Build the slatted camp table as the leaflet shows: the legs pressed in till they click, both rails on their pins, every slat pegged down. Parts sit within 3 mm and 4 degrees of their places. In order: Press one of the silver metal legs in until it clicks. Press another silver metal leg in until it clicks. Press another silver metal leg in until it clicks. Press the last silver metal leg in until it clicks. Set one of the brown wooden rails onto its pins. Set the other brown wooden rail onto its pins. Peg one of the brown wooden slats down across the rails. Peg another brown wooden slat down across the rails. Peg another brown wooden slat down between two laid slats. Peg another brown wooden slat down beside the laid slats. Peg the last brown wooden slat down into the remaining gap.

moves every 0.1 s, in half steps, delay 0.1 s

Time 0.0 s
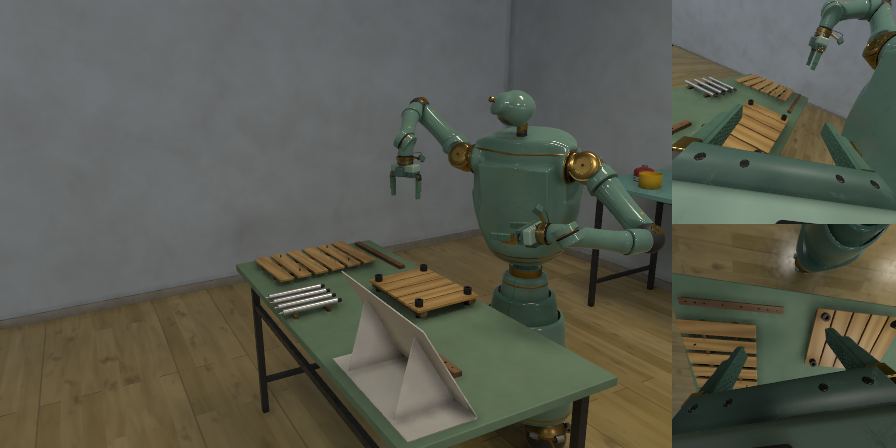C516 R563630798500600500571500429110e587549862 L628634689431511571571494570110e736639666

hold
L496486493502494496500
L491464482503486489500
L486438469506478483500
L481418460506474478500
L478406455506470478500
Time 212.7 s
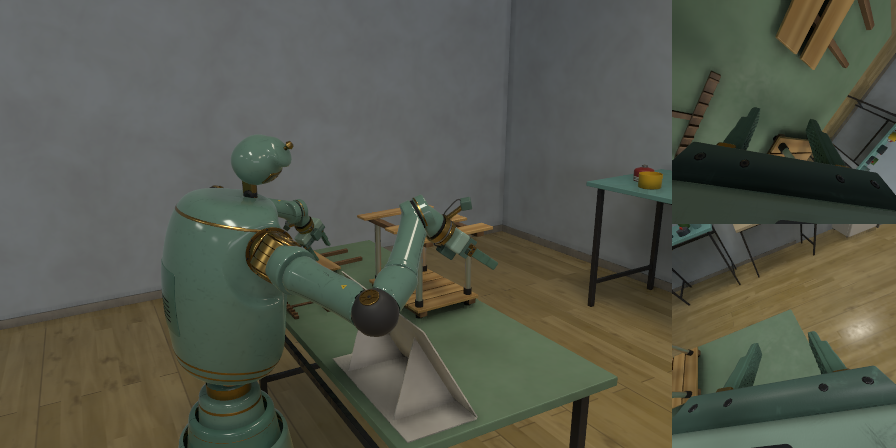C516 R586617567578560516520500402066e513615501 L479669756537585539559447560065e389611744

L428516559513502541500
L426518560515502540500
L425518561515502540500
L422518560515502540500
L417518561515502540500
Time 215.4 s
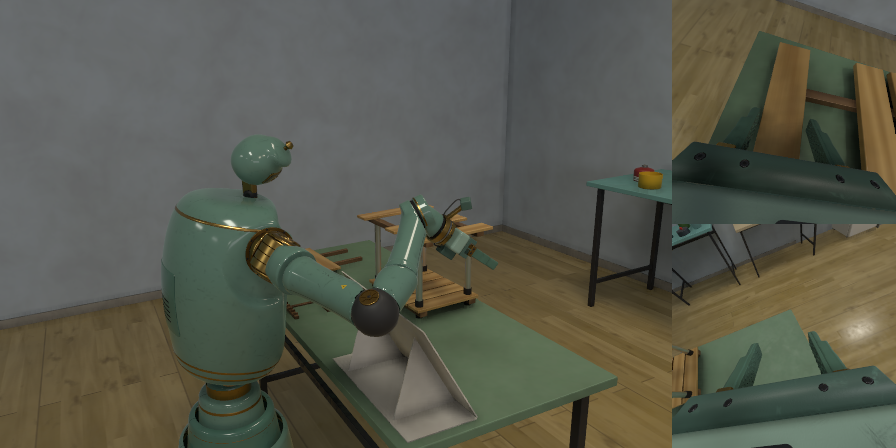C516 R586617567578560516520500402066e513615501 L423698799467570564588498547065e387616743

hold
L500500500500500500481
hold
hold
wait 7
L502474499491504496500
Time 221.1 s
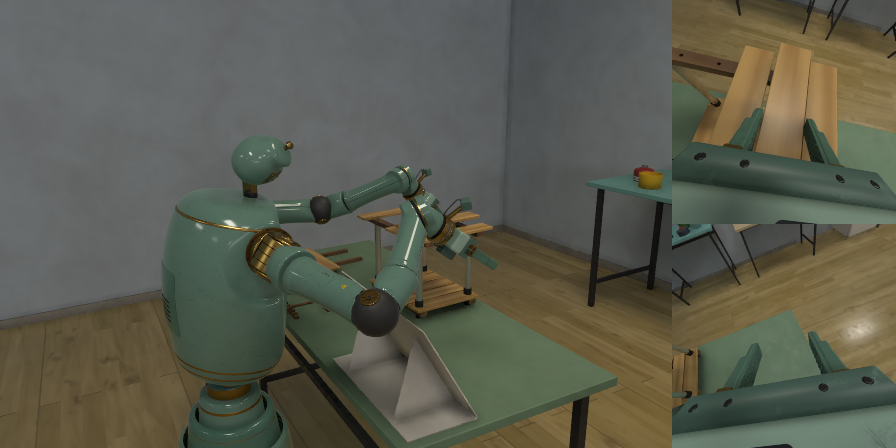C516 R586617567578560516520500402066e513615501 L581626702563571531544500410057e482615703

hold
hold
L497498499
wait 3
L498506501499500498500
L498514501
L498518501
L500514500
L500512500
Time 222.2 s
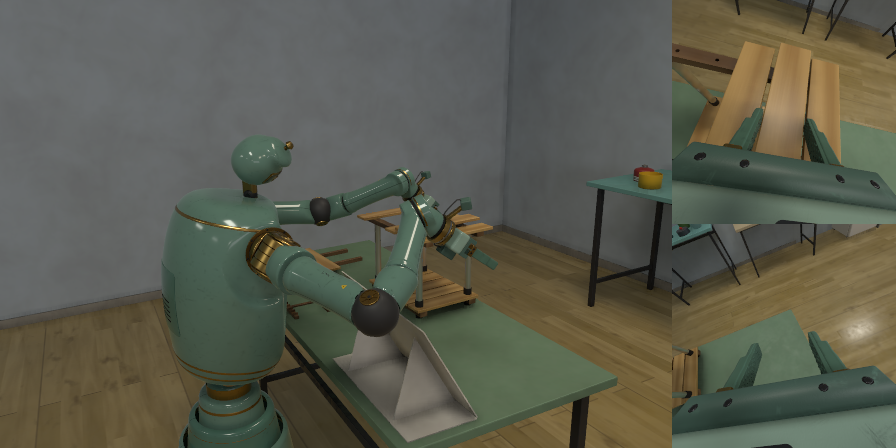C516 R586617567578560516520500402066e513615501 L581629702564570531544499410057e481617704

L498512501
hold
hold
L497500499
hold
L498500501500500500514
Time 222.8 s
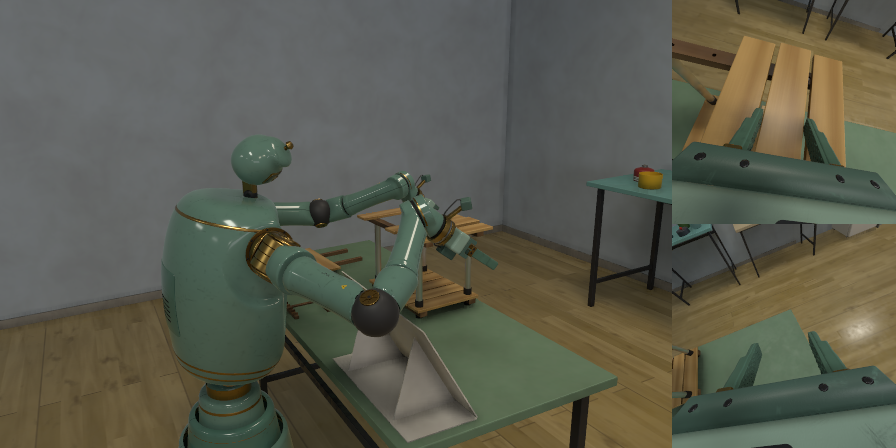C516 R586617567578560516520500402066e513615501 L581631702564570531545499410057e481618704

L498500501500500500509
hold
L499502498
hold
hold
L499496498
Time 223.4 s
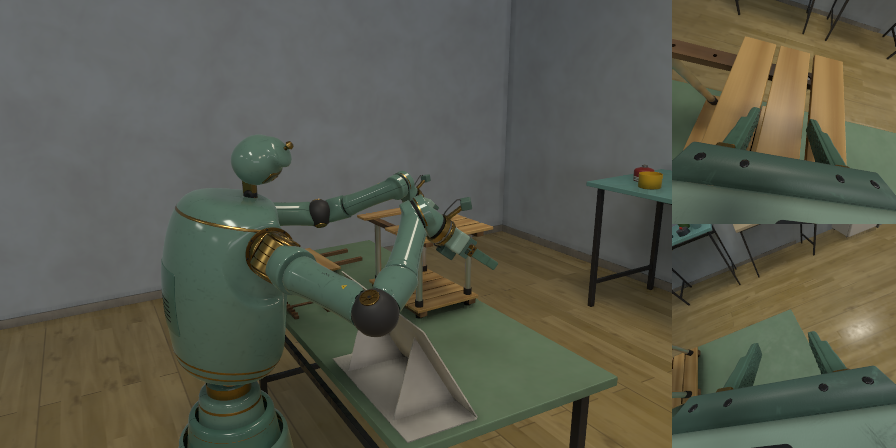C516 R586617567578560516520500402066e513615501 L581631702564570531545499410066e481618704

L492470495500498500500
L483440499500494500500
L462426523500482500500
L444434554503468501500
L433456579503464501500
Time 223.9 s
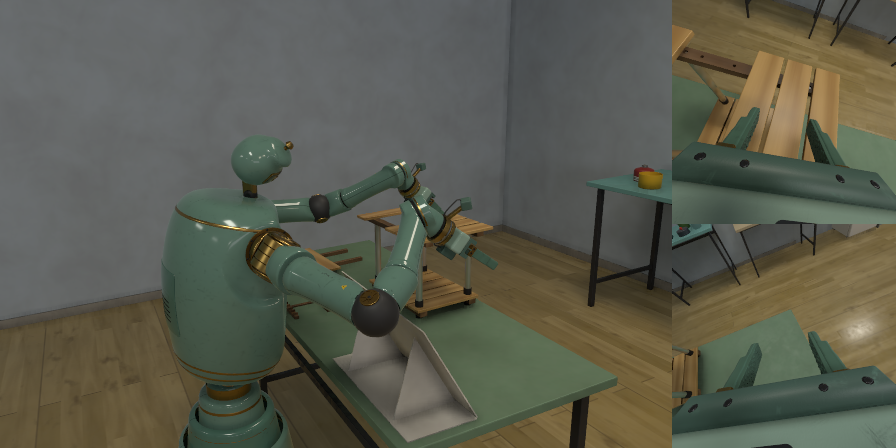C516 R586617567578560516520500402066e513615501 L576620705561570537552499415066e481615705

L429476591503464501500
L425494596501466502500
L423502597501466502500
L422510595503466501500
L422516595503466501500
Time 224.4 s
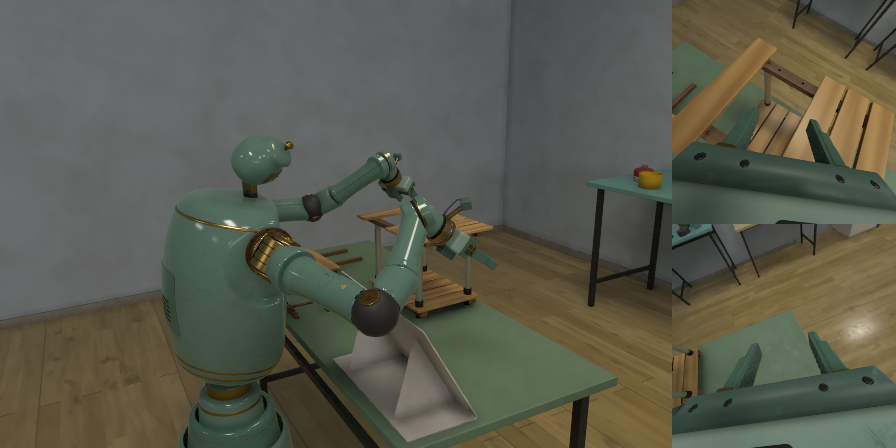C516 R586617567578560516520500402066e513615501 L557616728547569555575501434066e474616716

L421522594501468502500
L420522592501468502500
L419524588503470501500
L418528586503470501500
L417532584500470500500
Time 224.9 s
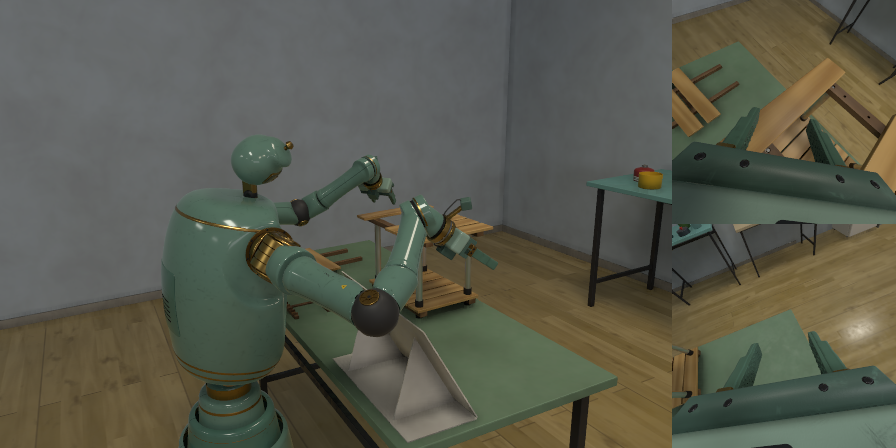C516 R586617567578560516520500402066e513615501 L537622752531568567590501457066e462623727

L416534582500470500500
L417536580501470502500
L416538578501470502500
L416540573500472500500
L416542571502472499500
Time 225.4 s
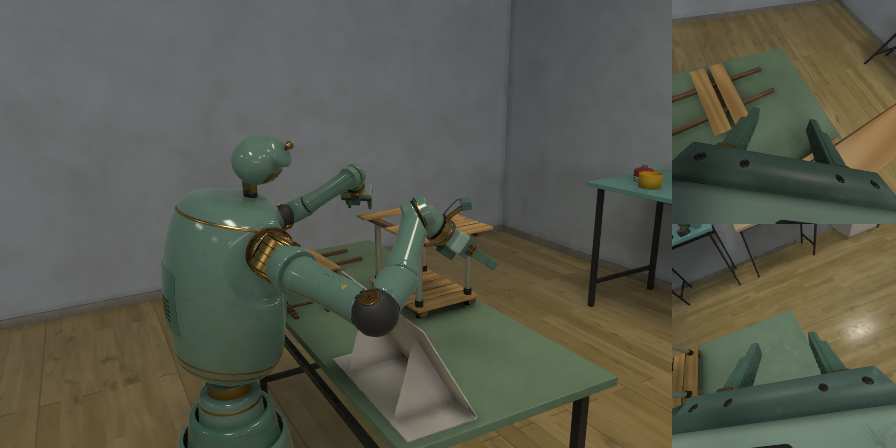C516 R586617567578560516520500402066e513615501 L515631773512568572598502482066e447629735

L415544572502472499500
L415548569500472500500
L413550566499472498500
L414552563499472498500
L415556560500472500500
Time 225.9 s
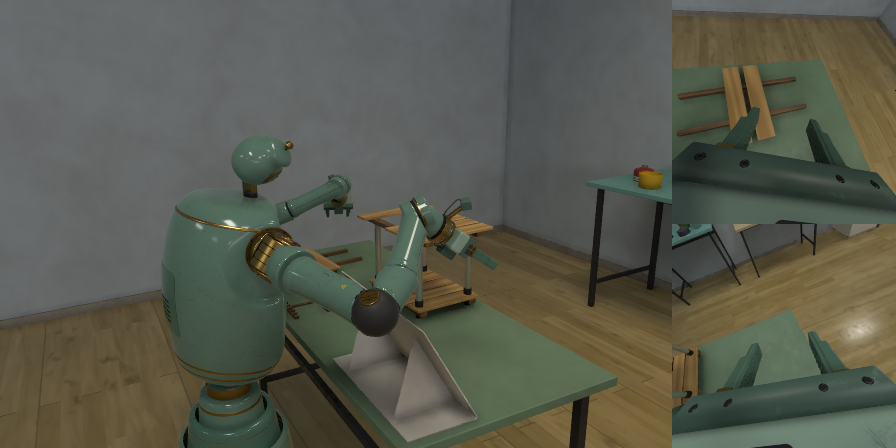C516 R586617567578560516520500402066e513615501 L493644790495568573600500507066e431632741

L417560556500472500500
L420564553500474500500
L420568550499476498500
L423574546499476498500
L428580543499476498500
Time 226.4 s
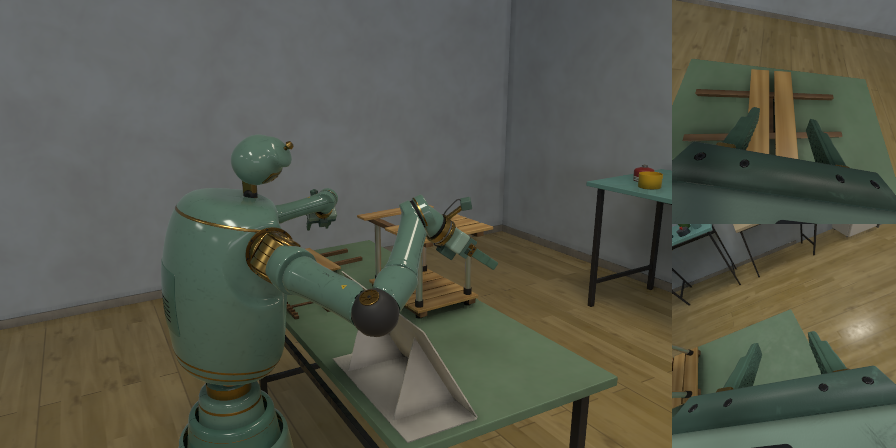C516 R586617567578560516520500402066e513615501 L472661805478568570595499530066e418633743

L436588538500478500500
L445590533500480500500
L464582521500486500500
L479566512
L491538505499498498500
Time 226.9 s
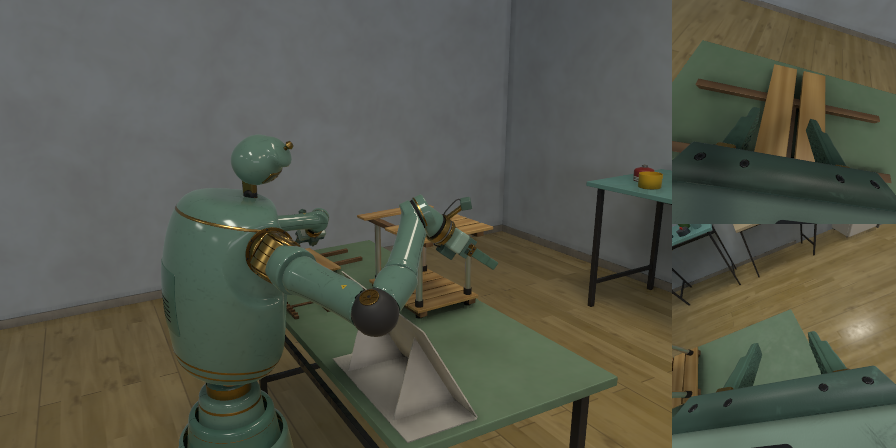C516 R586617567578560516520500402066e513615501 L459683813467569565589499546066e415637741

L497516502
hold
hold
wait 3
L501498497
hold
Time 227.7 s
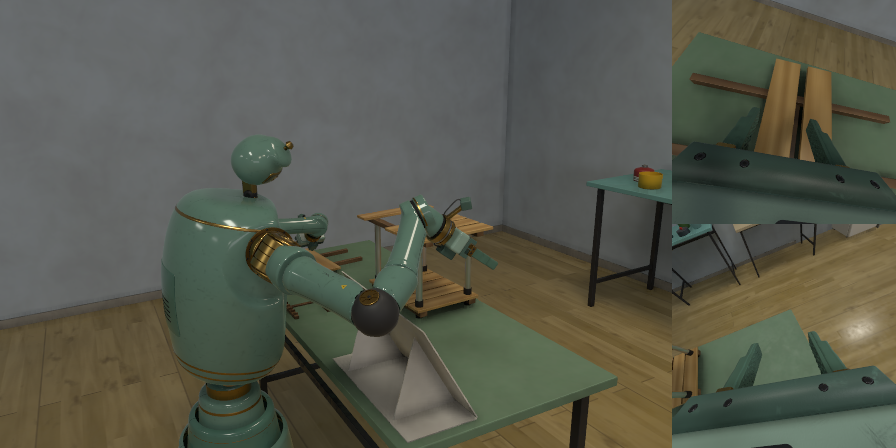C516 R586617567578560516520500402066e513615501 L458686814467569564588499547066e415639741

hold
L500500500
hold
L498500501
L494508501
L488516503
L488526507
L490532511
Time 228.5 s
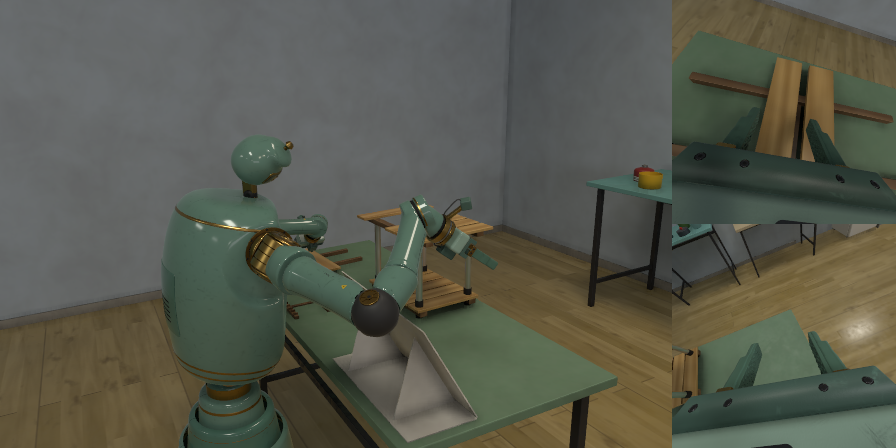C516 R586617567578560516520500402066e513615501 L457688814467569564588499547066e415639740

L494540510
L495540508
L498530504
L500516500
hold
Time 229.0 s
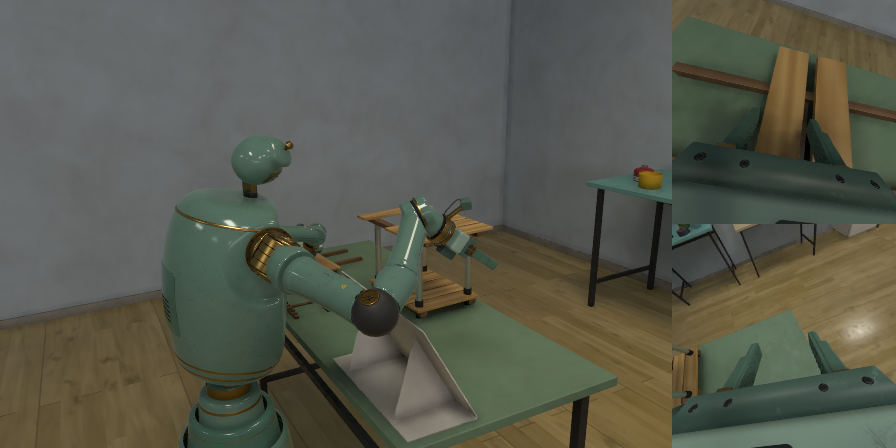C516 R586617567578560516520500402066e513615501 L456698816467569564588499547066e418642739

hold
L498500501
hold
hold
L500498500500500500481
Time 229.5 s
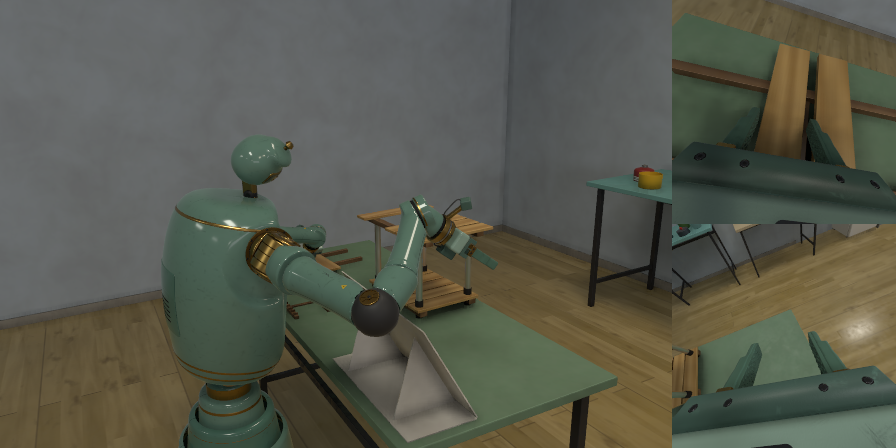C516 R586617567578560516520500402066e513615501 L456698816467569564588499547066e418642739

hold
hold
hold
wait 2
L500472500500504500500
L503442498500510500500
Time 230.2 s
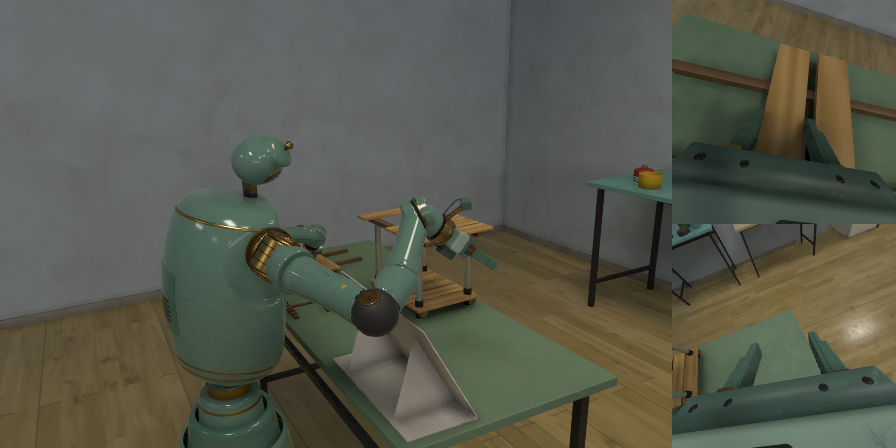C516 R586617567578560516520500402066e513615501 L456698816467569564588499547057e418642739

L510414494500518500500
L520400486500526500500
L533396478500530500500
L547400470498530501500
L556406462499532503500
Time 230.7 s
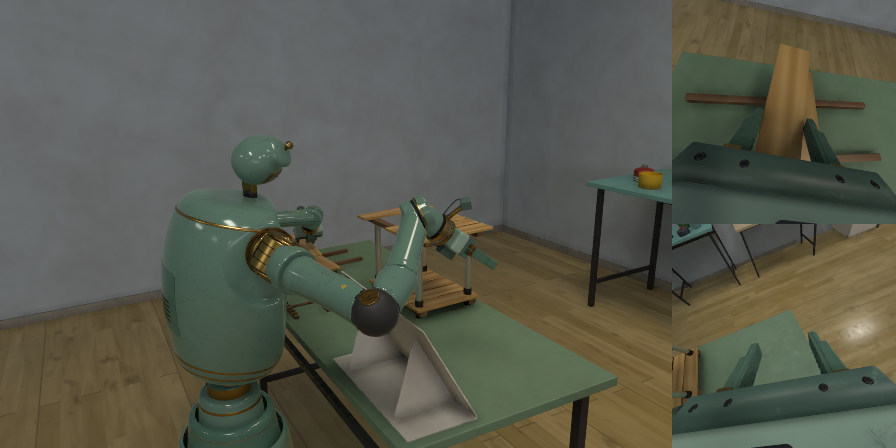C516 R586617567578560516520500402066e513615501 L461675813481569570596499527057e408634743

L562412456500532500500
L568416450500532500500
L572420448500532500500
L575426446500532500500
L577430445500532500500
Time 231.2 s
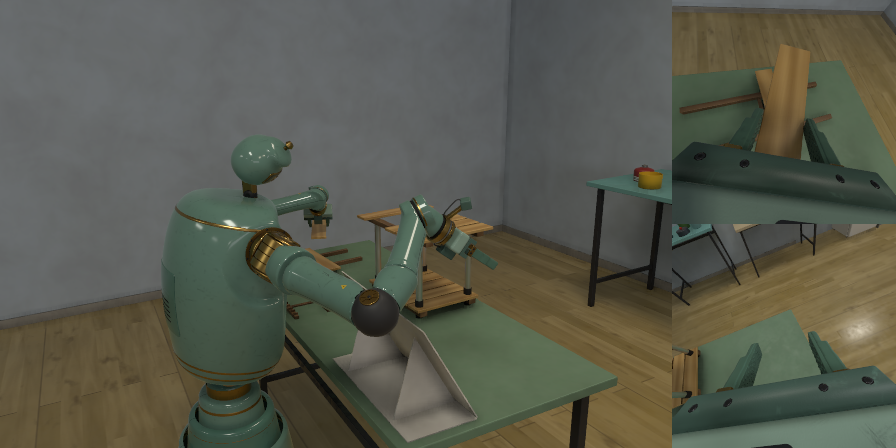C516 R586617567578560516520500402066e513615501 L478654801501569573600500499057e408628744

L578432444500530500500
L581434440500530500500
L582438438499530498500
L580442439499530498500
L582444438500530500500
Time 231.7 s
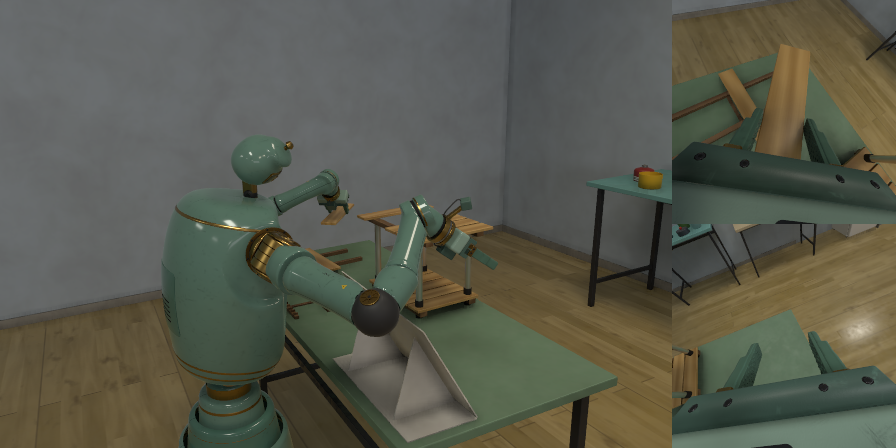C516 R586617567578560516520500402066e513615501 L499637786520569569596500472057e420628744

L583446437500530500500
L584450434501530497500
L584450434501530497500
L586454433500530500500
L585456431500530500500
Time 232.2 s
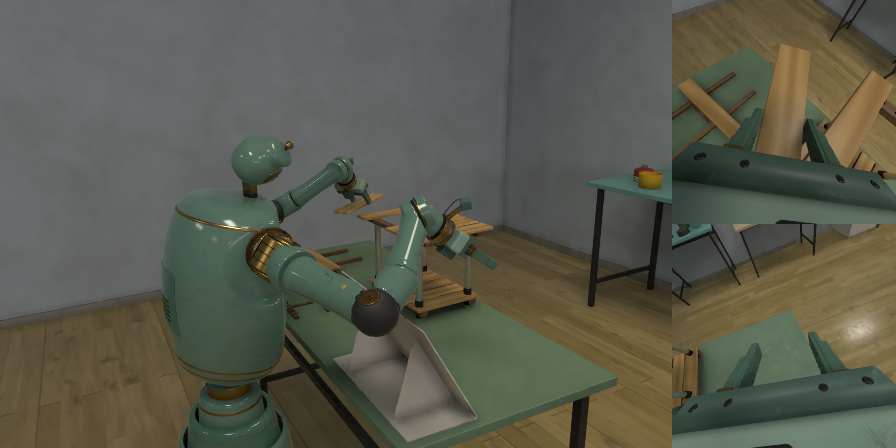C516 R586617567578560516520500402066e513615501 L521624769538569561585500448057e438626741

L586462430501530497500
L586464430501530497500
L587470427499532498500
L589476426499532498500
L589486426501532497500
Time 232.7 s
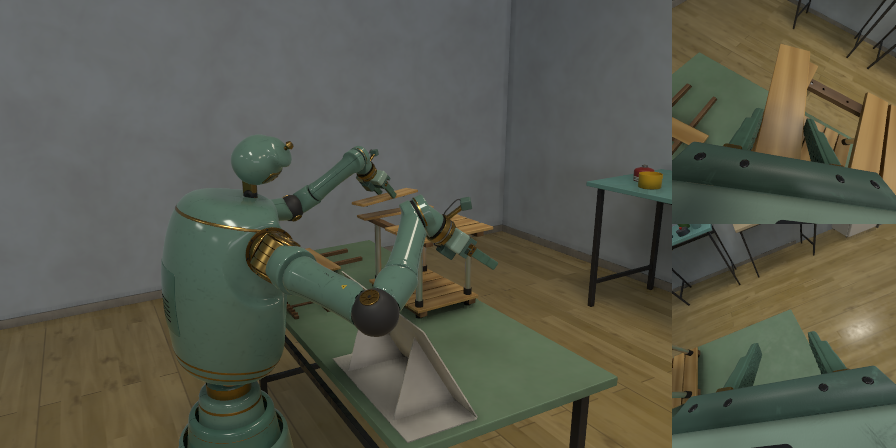C516 R586617567578560516520500402066e513615501 L544615751553570548567499426057e456620733

L587498427501532497500
L582522430502530499500
L571544439500526500500
L546554461499518498500
L522550482
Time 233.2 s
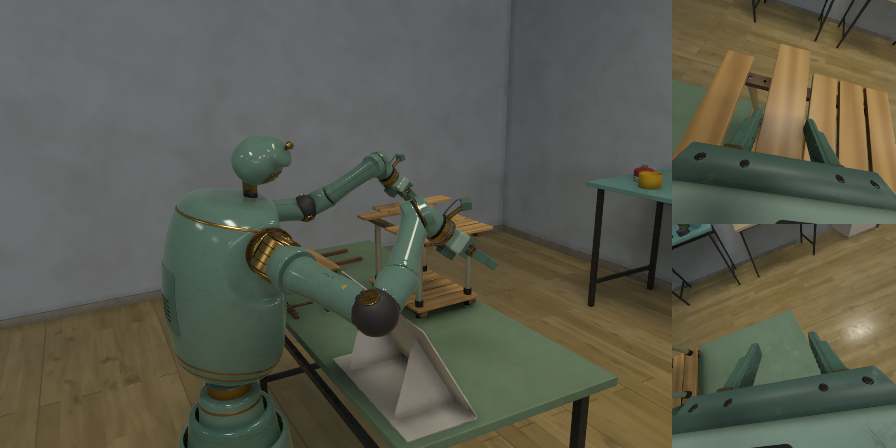C516 R586617567578560516520500402066e513615501 L566620733564570533546500411057e468618723

L506536494
L501520497
hold
L498502501
hold
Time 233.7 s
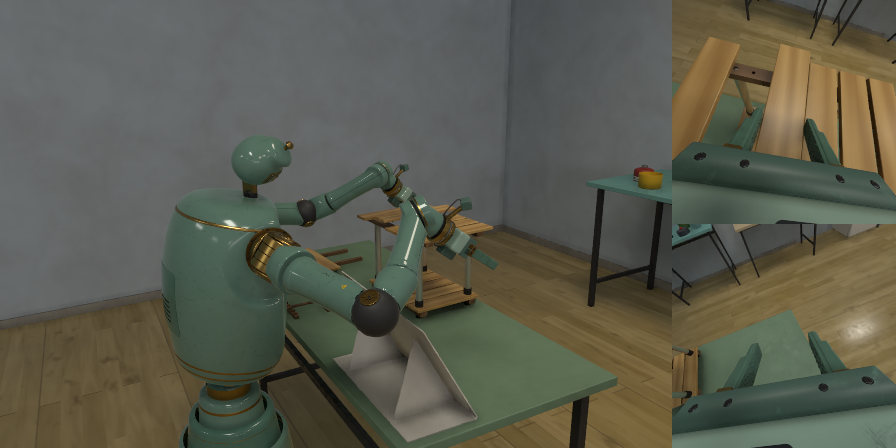C516 R586617567578560516520500402066e513615501 L568627732565569532545499411057e468622722

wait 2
L495504499
L495510499502502499500
L496512500
L497512499
L497512499
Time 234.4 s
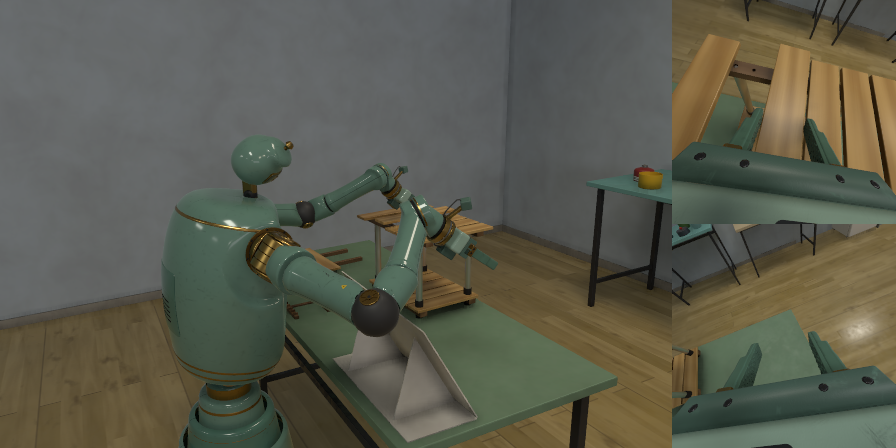C516 R586617567578560516520500402066e513615501 L567629732565569532544500410057e467624722

L499510498
L498506501
hold
hold
L497502499500500500514
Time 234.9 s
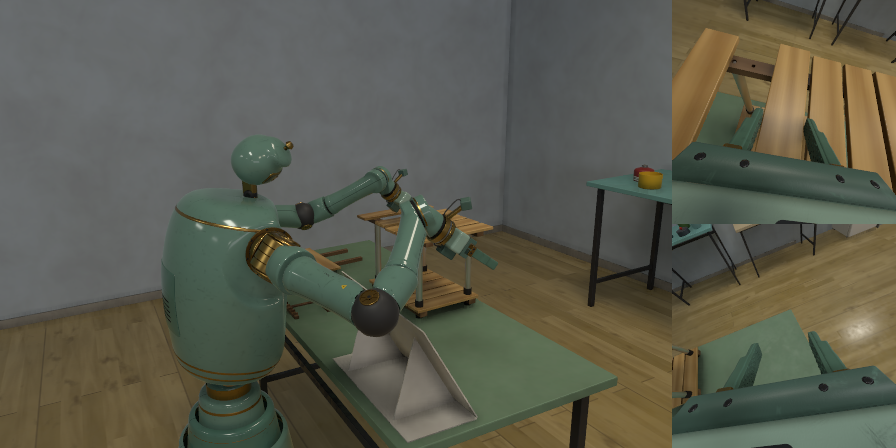C516 R586617567578560516520500402066e513615501 L567631732566568532544499410057e466625723

L497502499500500500509
L501502497
L500500500501500502500
hold
hold
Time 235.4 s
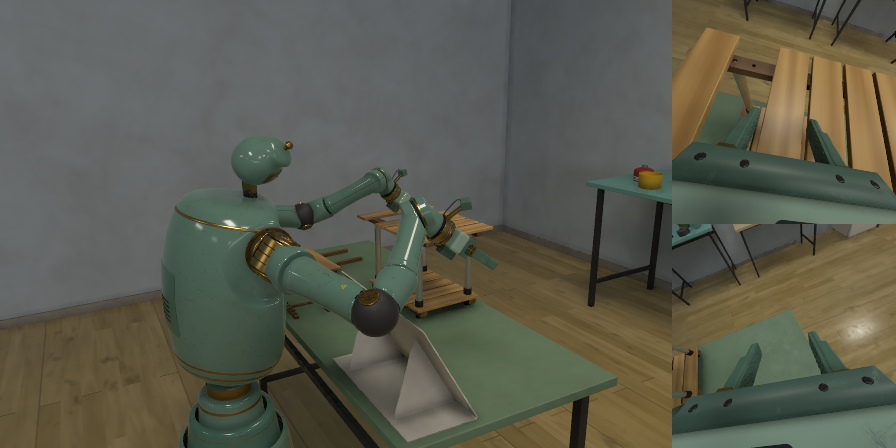C516 R586617567578560516520500402066e513615501 L567631732566568532544499410066e466625723

L499496498
L493472497
L486444492
L479432489
L479444489
L488466495
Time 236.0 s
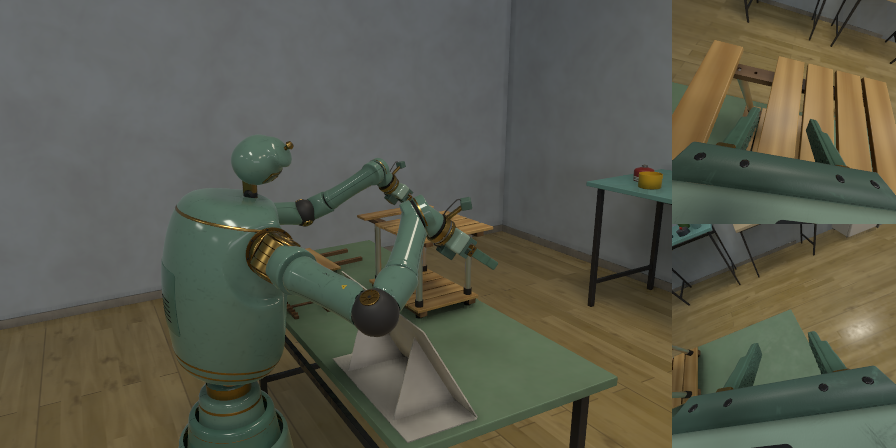C516 R586617567578560516520500402066e513615501 L564623731566568532544499410066e467622723

L495488499
hold
hold
B500500499
B497505492
B491514480
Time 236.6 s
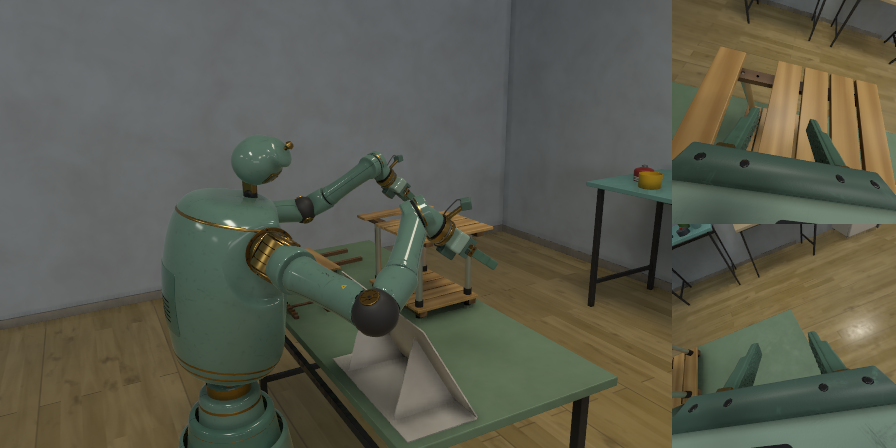C516 R586617567578560516520500402066e513615501 L563618730565569532544499410066e467620723

B485523465
B481532452
B477540442
B474545434
B473547431
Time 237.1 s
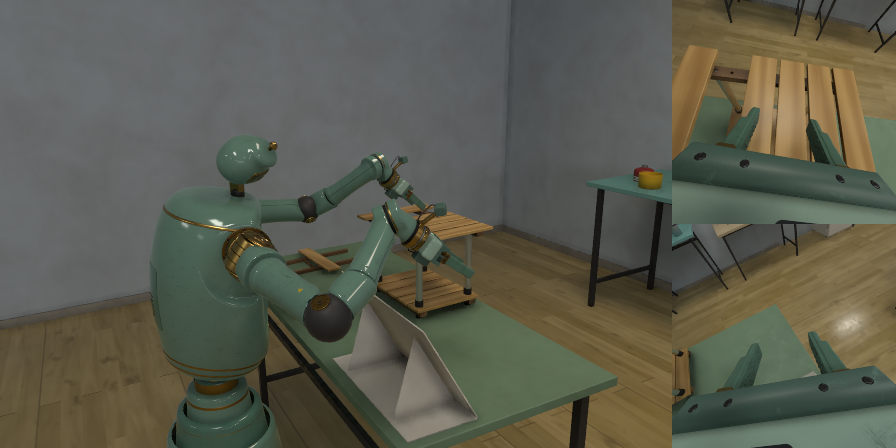C516 R567617553580560505506500400066e486615497 L566618718569569523532500405066e470620724

B473547431
B475544436
B478539443
B482531454
B486522468
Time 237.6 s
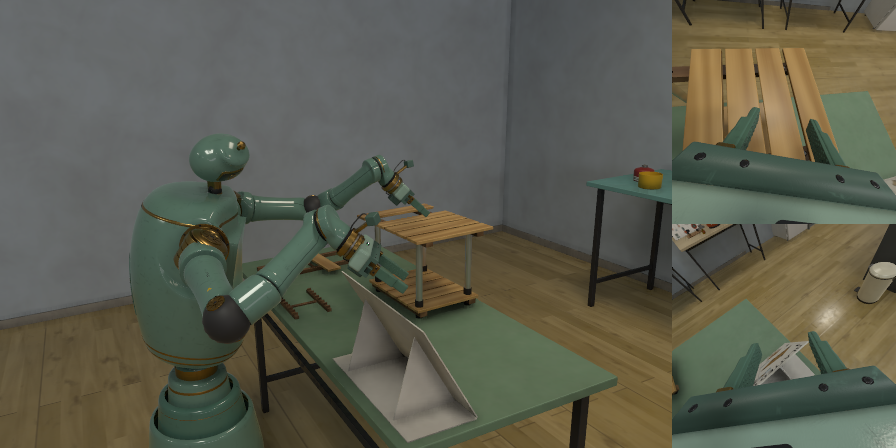C516 R530617537579560486483500401066e438615500 L568618696573568506509499400066e476620725

B492512482
hold
hold
L502500499
hold
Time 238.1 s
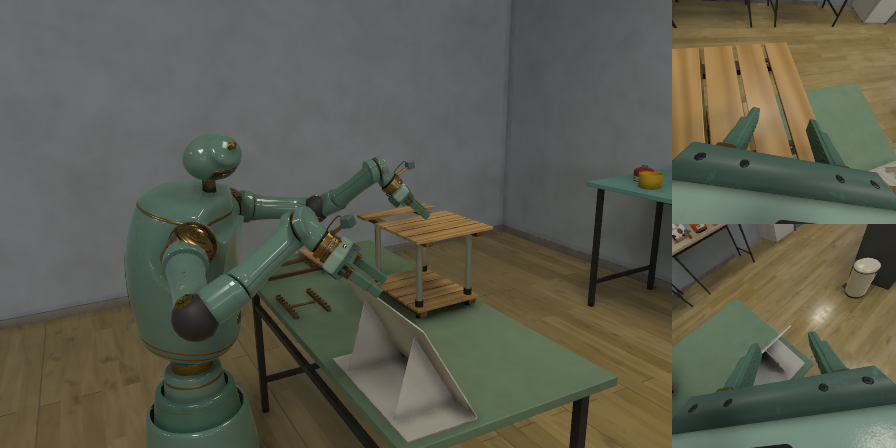C516 R520617533578560481477500403066e426615503 L568619690573569501502500400066e478620725

hold
hold
L498500504500498500500
L484502528500490500500
L468504559500480500500
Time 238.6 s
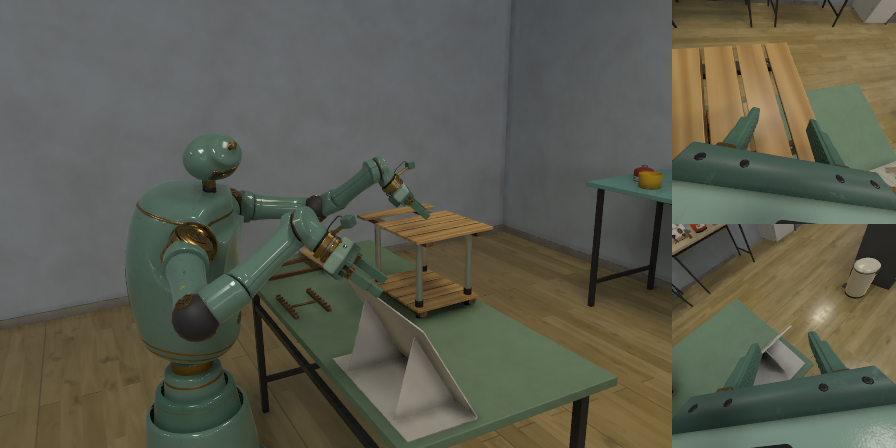C516 R520617533578560481477500403066e426615503 L568618691573569502503499400066e478620725

L458502586500472500500
L453498600500468500500
L448494608501464502500
L446494609501464502500
L446498609501462502500
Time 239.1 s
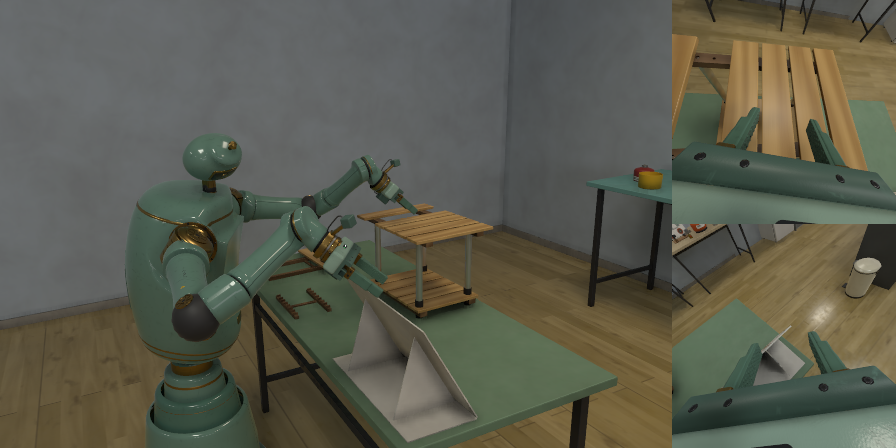C516 R520617533578560481477500403066e426615503 L557619712570568519527499404066e471622737

L443502608501462502500
L442506606500462500500
L440510606500460500500
L439516604501460502500
L439520604501460502500
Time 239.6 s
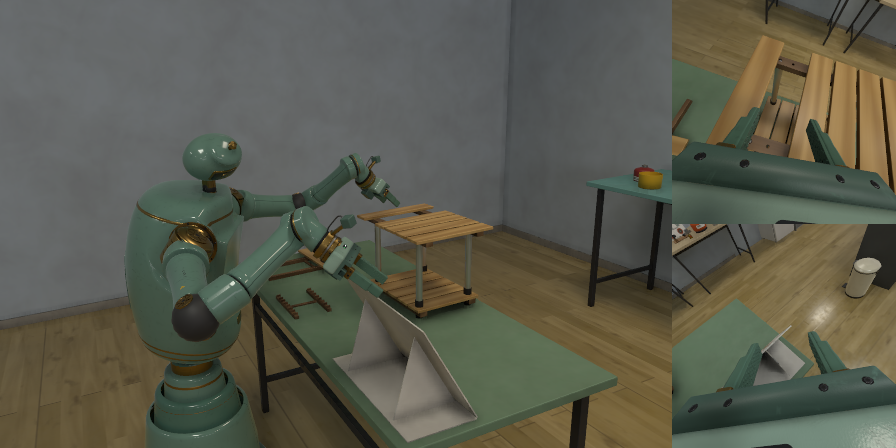C516 R520617533578560481477500403066e426615503 L542620739561568541557499418066e461623751

L438526602499460503500
L436528599499460503500
L435534594500460500500e447504536
L434538593500462500500
L434544588501462502500
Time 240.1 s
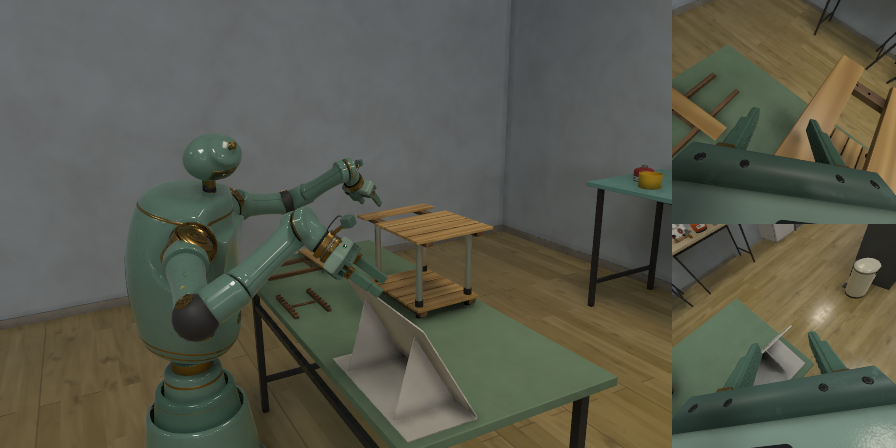C516 R520617533578560482477500403066e426615503 L526627765542569559582499443066e447623763

L433548587501460502500
L434552584500460500500
L434554581500462500500
L434558577498462501500
L434562572499464503500
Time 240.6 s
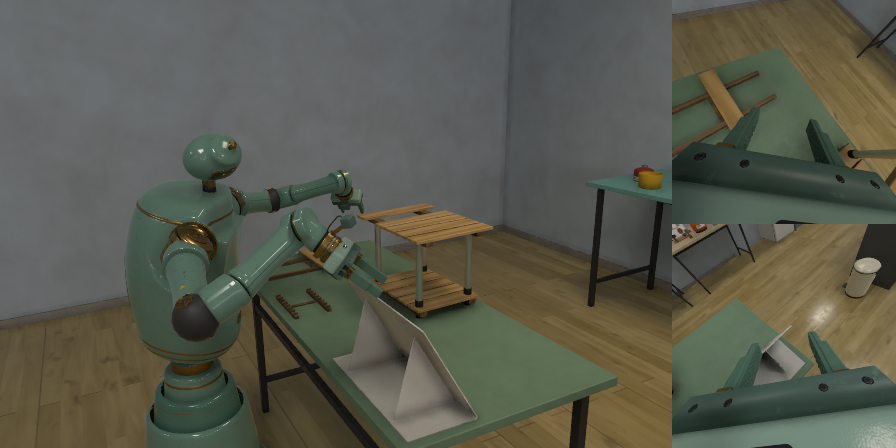C516 R520617533578560482477500403066e426615503 L509640787520569570596499474066e432621771

L434566569501464502500
L437570566500464500500
L436572564500462500500
L435574559500464500500
L439578555500466500500
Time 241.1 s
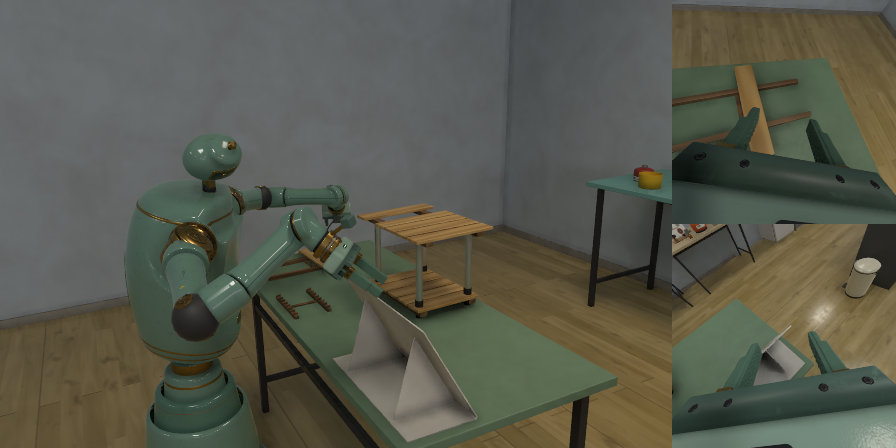C516 R520617533578560481477500403066e426615503 L493657805496569572600500507066e423619774

L440580552500464500500
L443584548498464501500
L447582543498466501500
L460570531500472500500
L474552518500480500500
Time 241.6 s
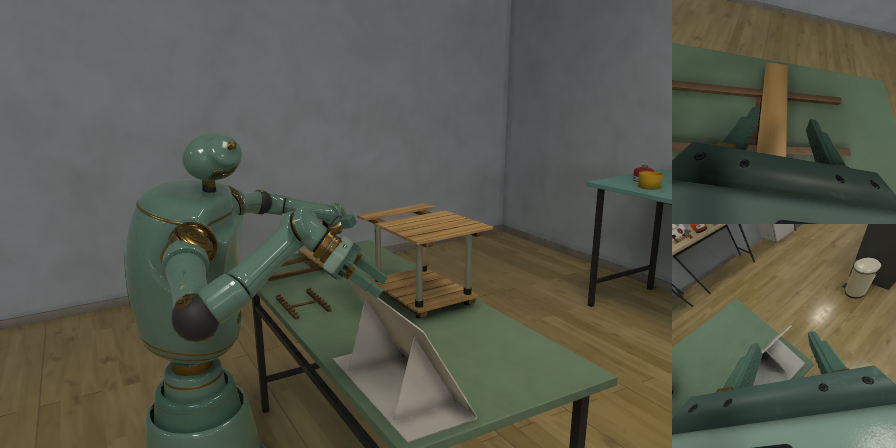C516 R520617533578560481477500403066e426615503 L478679819473569567593500538066e423624773

L486530508500490500500
L495510503500496500500
hold
hold
L501500497
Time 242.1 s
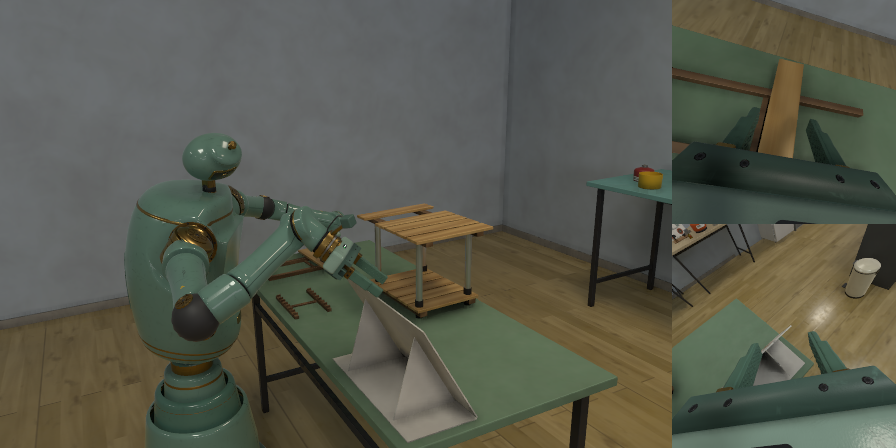C516 R520617533578560481477500403066e426615503 L474686821466569564588500547066e425628771

hold
L498502501
L497522511
L492544518
L493550516
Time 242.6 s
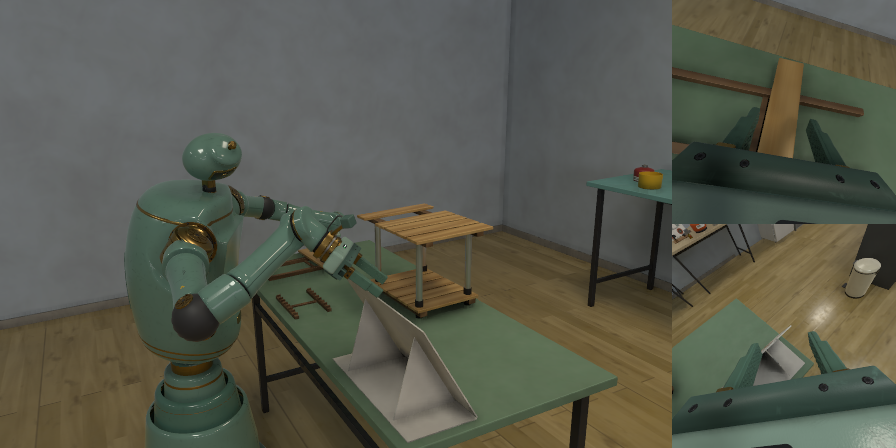C516 R520617533578560481477500403066e426615503 L474688822466569564588500547066e425629771

L494544510
L498530504
L498518501
hold
hold
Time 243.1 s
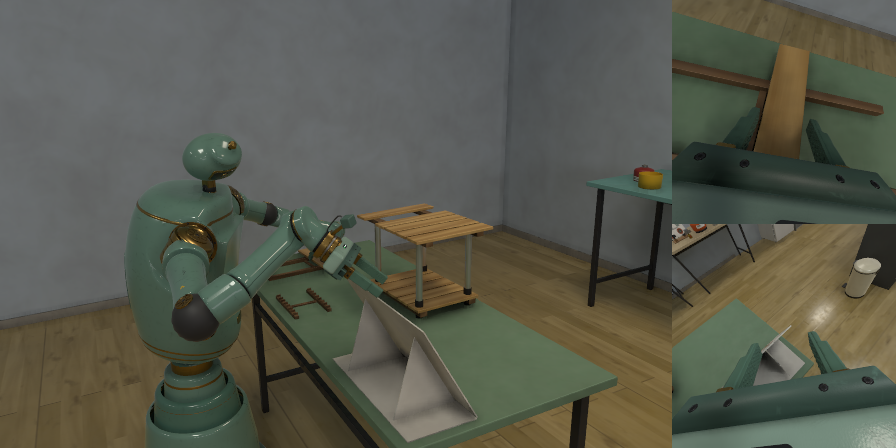C516 R520617533578560481477500403066e426615503 L473698824466569563588500547066e427634768

hold
L500498500502500499481
hold
hold
L498500501
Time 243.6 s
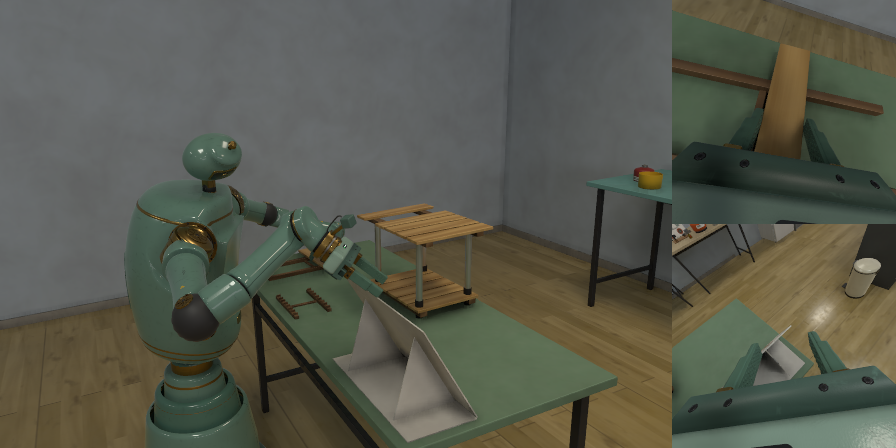C516 R520617533578560481477500403066e426615503 L473698824467569564588499547057e427634769

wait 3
L500474500498506501500
L503444501497512499500
L508412498497520499500
L517396490498526501500
L530390480498530501500
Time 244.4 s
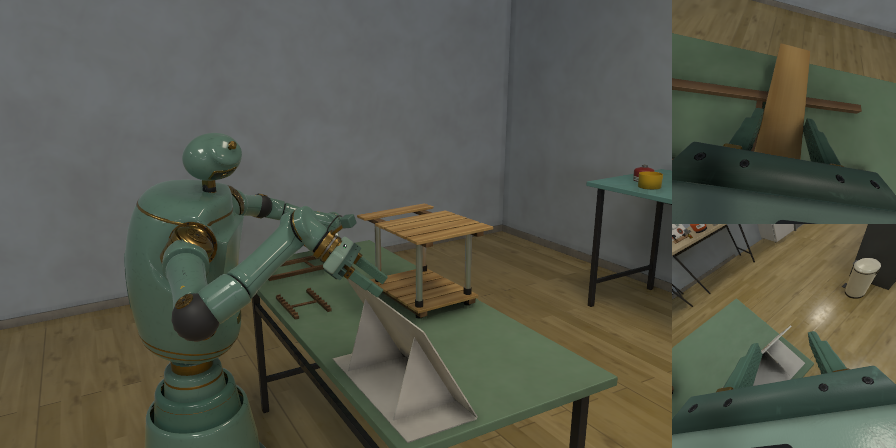C516 R520617533578560481477500403066e426615503 L474685824474570566593500537057e422627772

L543394470497532499500
L551402460497534499500
L558406454497536499500
L564412450499536498500
L569414447499536498500
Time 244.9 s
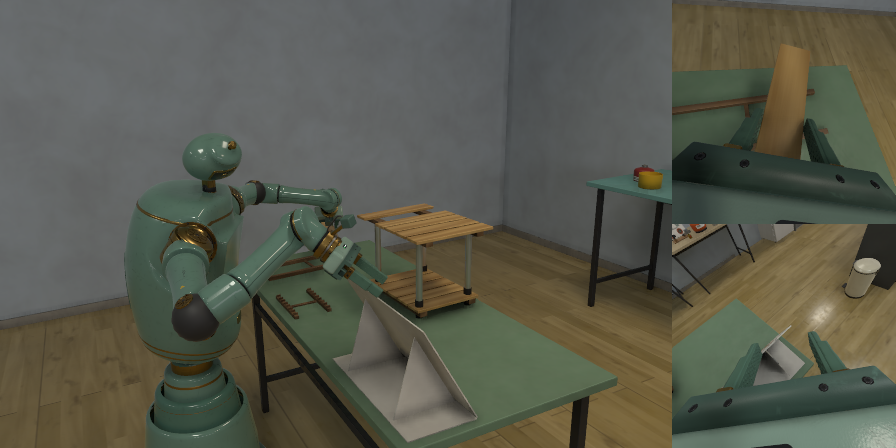C516 R520617533578560481477500403066e426615503 L487660814495571570600500507057e417614776

L570420442499536498500
L571426439499536498500
L574428437499536498500
L577430433499536498500
L576436432501536497500
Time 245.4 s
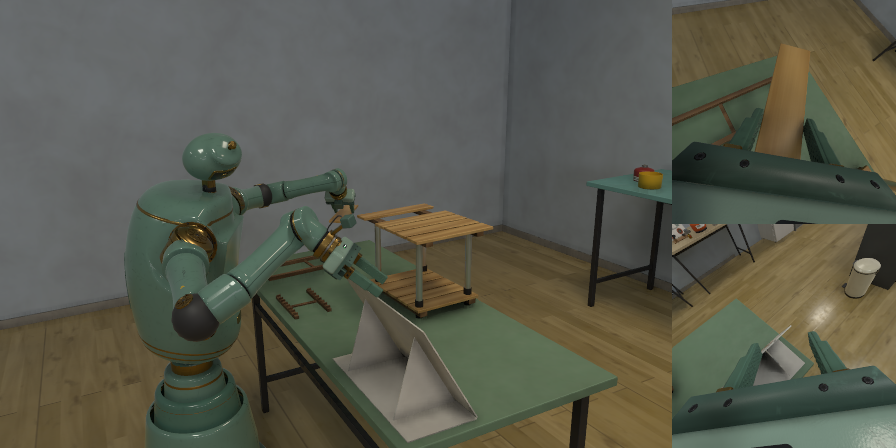C516 R520617533578560481477500403066e426615503 L505640799518572567597499475057e425617774

L577438431501536497500
L578440428501536497500
L578442428501536497500
L579446425501536497500
L578448423501536497500
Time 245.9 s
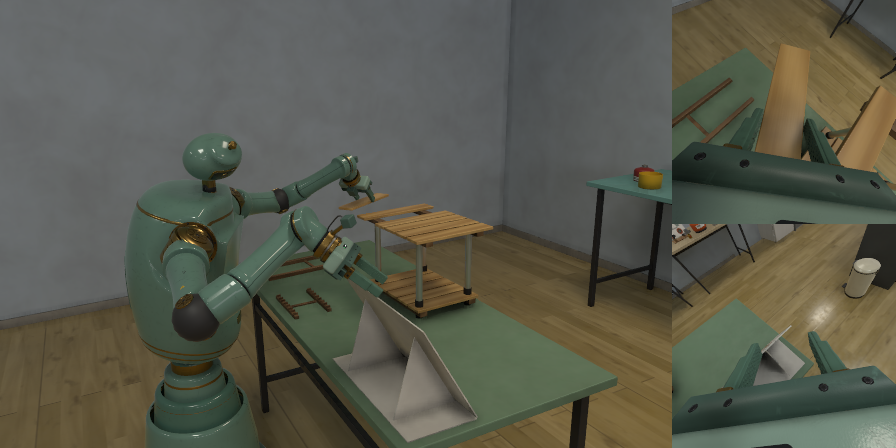C516 R520617533578560481477500403066e426615503 L526625781539572558584498445057e442621766

L580454420502538496500
L580460420502538496500
L581470417501538497500
L582482414501540497500
L577510419503538498500
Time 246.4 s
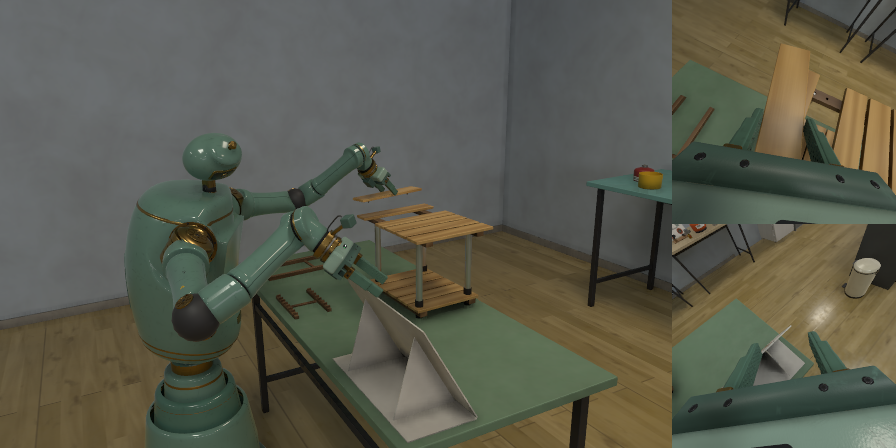C516 R520617533578560481477500403066e426615503 L547615760557571542561498421057e458619755

L568536427503534498500
L544550453501520497500
L519552477
L503538493499502498500
L499520498
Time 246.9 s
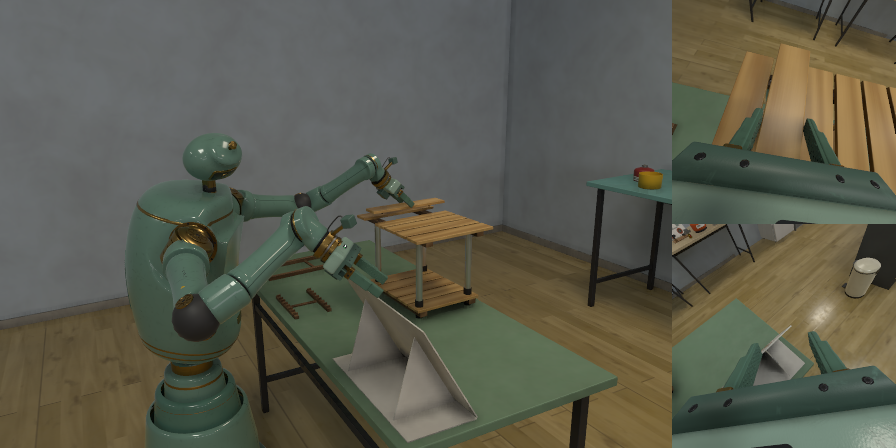C516 R520617533578560481477500403066e426615503 L559624747565569531544499410057e464622747

L500508500
L500504500
hold
hold
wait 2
L496506500502500499500
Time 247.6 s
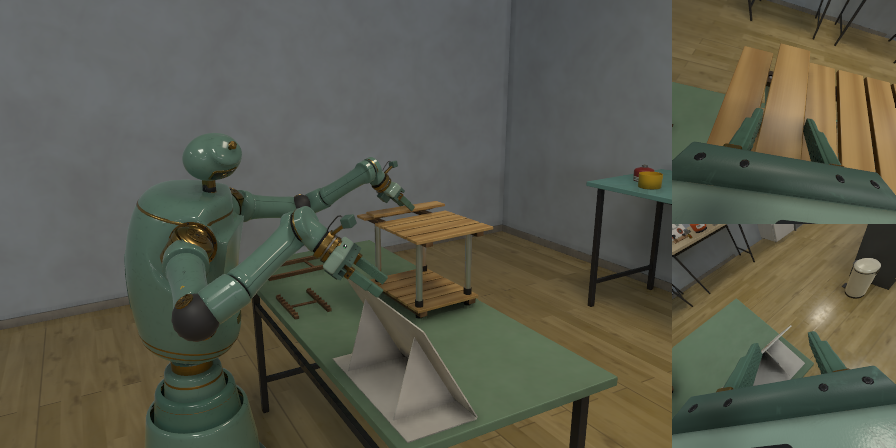C516 R520617533578560481477500403066e426615503 L560626747565569531544499410057e464624748

L493514500503498498500
L493516500
L497512499
L500512500
L500512500
